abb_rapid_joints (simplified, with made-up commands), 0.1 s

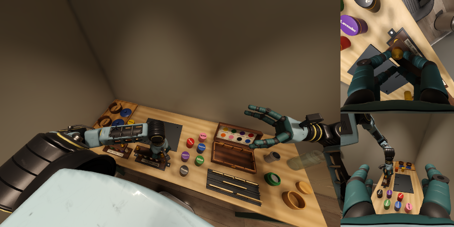R joints 33 38 -23 89 128 -89 9, 447 -112 410, -26 96 -12, 95 28 15, 112, tips 19 -66 131, 19 66 131, -19 66 131, -19 -66 131. L joints 9 51 -45 128 40 -92 25, 304 195 127, 0 0 -100, -86 52 0, 20, tips 19 18 130, 19 -18 131, -19 -8 128, -19 7 128. Torso joints 912. Base. Camera 121 37 747, 56 30 -78, 47 -88 0
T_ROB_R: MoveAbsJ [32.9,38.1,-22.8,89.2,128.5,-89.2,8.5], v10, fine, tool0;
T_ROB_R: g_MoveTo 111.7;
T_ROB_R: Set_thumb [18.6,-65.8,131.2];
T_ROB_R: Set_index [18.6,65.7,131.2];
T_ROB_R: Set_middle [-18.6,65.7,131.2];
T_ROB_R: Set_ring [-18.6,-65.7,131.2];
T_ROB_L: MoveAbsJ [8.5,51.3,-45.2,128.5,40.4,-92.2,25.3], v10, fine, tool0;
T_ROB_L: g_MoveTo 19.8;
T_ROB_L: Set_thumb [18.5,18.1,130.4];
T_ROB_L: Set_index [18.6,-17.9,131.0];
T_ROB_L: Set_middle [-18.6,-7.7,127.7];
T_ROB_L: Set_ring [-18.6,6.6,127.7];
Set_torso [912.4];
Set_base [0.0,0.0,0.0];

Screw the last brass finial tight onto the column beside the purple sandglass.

T_ROB_R: MoveAbsJ [32.8,38.2,-22.7,89.4,128.5,-89.2,8.5], v10, fine, tool0;
T_ROB_L: MoveAbsJ [17.2,52.2,-53.8,126.7,43.1,-90.2,-10.8], v400, fine, tool0;
T_ROB_L: g_MoveTo 4.9;
T_ROB_L: Set_thumb [18.6,12.0,128.4];
T_ROB_L: Set_index [18.6,-4.9,127.0];
T_ROB_L: Set_middle [-18.6,-6.7,127.7];
T_ROB_L: Set_ring [-18.6,6.6,126.7];
Set_base [-0.2,0.1,0.0];
